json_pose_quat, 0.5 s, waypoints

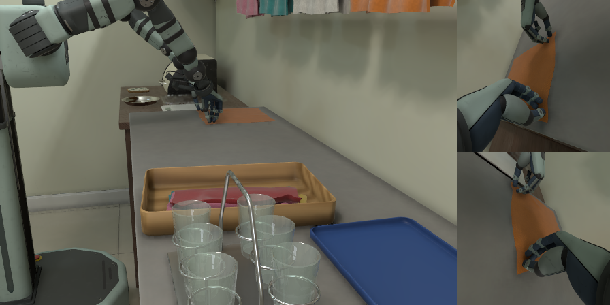R 578 -50 13, 1 0 -100, 77 64 1, 5, tips 13 31 104, 20 49 105, 5 48 105, -8 34 54. L 592 154 13, 1 -1 -100, -64 77 -2, 8, tips 13 -29 104, 20 -50 105, 5 -49 105, -8 -34 56. Base. Camera 215 -1466 342, 28 92 -29, 96 -29 0
{"right": {"position": [0.578, -0.050, 0.013], "rotation": [0.006, 0.423, 0.906, 0.001], "gripper": 0.005, "thumb": [0.013, 0.031, 0.104], "index": [0.020, 0.049, 0.105], "middle": [0.005, 0.048, 0.105], "ring": [-0.008, 0.034, 0.054]}, "left": {"position": [0.592, 0.154, 0.013], "rotation": [0.003, -0.340, 0.940, -0.007], "gripper": 0.008, "thumb": [0.013, -0.029, 0.104], "index": [0.020, -0.050, 0.105], "middle": [0.005, -0.049, 0.105], "ring": [-0.008, -0.034, 0.056]}, "base": [0.000, 0.000, 0.000]}

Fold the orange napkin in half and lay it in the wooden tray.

{"right": {"position": [0.537, -0.049, 0.010], "rotation": [0.003, 0.422, 0.907, -0.004], "gripper": 0.004, "index": [0.020, 0.048, 0.105], "middle": [0.005, 0.047, 0.105], "ring": [-0.008, 0.034, 0.053]}, "left": {"position": [0.550, 0.158, 0.010], "rotation": [0.000, -0.335, 0.942, -0.007], "gripper": 0.009, "thumb": [0.014, -0.027, 0.104], "middle": [0.005, -0.050, 0.106], "ring": [-0.008, -0.034, 0.055]}}
